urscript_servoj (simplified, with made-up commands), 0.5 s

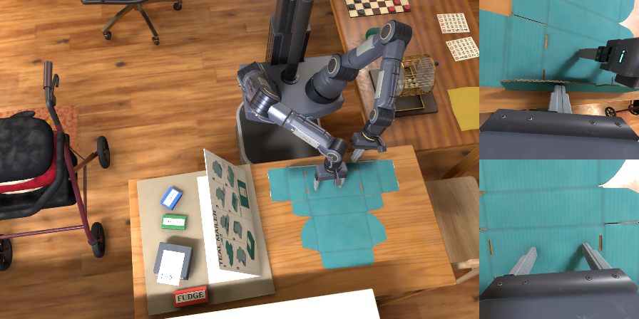R joints -15 52 30 68 -51 72 52, 578 28 867, 26 0 -97, 0 -100 0, 88. L joints -4 14 6 101 -8 48 12, 489 148 908, 30 -30 -91, -3 -95 30, 0. Torso joints 359. Base. Camera 1148 -443 2575, -39 7 -92, 14 99 2
right: servoj([-0.2693, 0.9063, 0.5181, 1.1798, -0.8954, 1.2531, 0.9142])
right: rq_move(52)
left: servoj([-0.0722, 0.2499, 0.1028, 1.7650, -0.1438, 0.8389, 0.2071])
left: rq_move(255)
set_torso([0.359])
set_base([0.000, 0.000, 0.0000])

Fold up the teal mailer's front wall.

right: servoj([-0.2846, 0.8976, 0.5217, 1.1665, -0.8780, 1.2886, 0.9026])
right: rq_move(33)
left: servoj([-0.0206, 0.1396, 0.0820, 1.6748, -0.0752, 1.0213, 0.0892])
left: rq_move(162)
set_base([0.000, 0.000, -0.0004])
